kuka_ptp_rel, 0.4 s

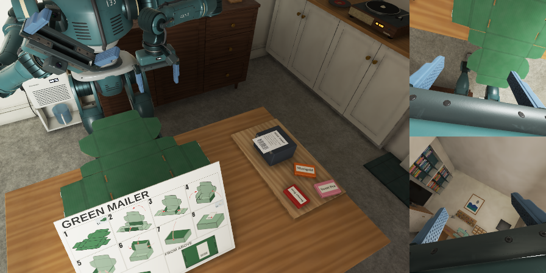R joints 82 22 -48 69 -22 -4 33, 707 -96 1446, 72 46 53, -3 -73 68, 110. L joints 106 28 -90 91 105 -97 64, 470 102 1125, 0 0 -100, 0 -100 0, 110. Torso joints 436. Base. Camera 1191 -118 1688, -59 33 -74, 45 89 4

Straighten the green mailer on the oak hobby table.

R: PTP_REL {A1 -4.50, A2 4.50, A3 -1.10, A4 11.61, A5 25.52, A6 -23.25, A7 5.45}
L: PTP_REL {A1 0.11, A2 -0.04, A3 0.06, A4 -0.06, A5 0.09, A6 -0.11, A7 0.01}
SET_torso({t1 -1.1})
